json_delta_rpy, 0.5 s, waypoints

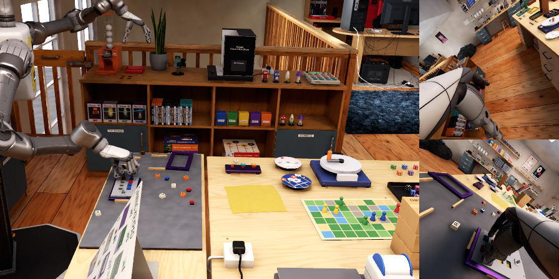R 420 -455 40, 18 -7 -98, 90 -38 19, 7, tips 17 35 119, 18 69 124, 7 47 79, -11 44 70. L 617 215 439, 0 0 -100, -100 0 0, 104, tips 9 10 133, 25 -112 135, 6 -113 135, -11 -113 131. Base. Camera 143 -1939 804, 35 86 -37, 93 -37 4

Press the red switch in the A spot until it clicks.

{"right": {"position": {"x": 1.8, "y": -0.7, "z": 6.4}, "rotation": {"roll": 0.0, "pitch": -0.2, "yaw": -0.2}, "grip": 0.09, "thumb": {"thumb_x": -0.8, "thumb_y": -2.7, "thumb_z": 3.1}, "index": {"index_x": -0.1, "index_y": -0.1, "index_z": -0.3}, "middle": {"middle_x": 0.0, "middle_y": 0.1, "middle_z": -0.5}, "ring": {"ring_x": 0.0, "ring_y": 0.0, "ring_z": -0.4}}, "left": {"position": {"x": 1.5, "y": -1.5, "z": -0.2}, "rotation": {"roll": 0.0, "pitch": 0.1, "yaw": 0.0}}, "base": {"forward": 0.2, "left": 0.0, "turn_left": 0.0}}
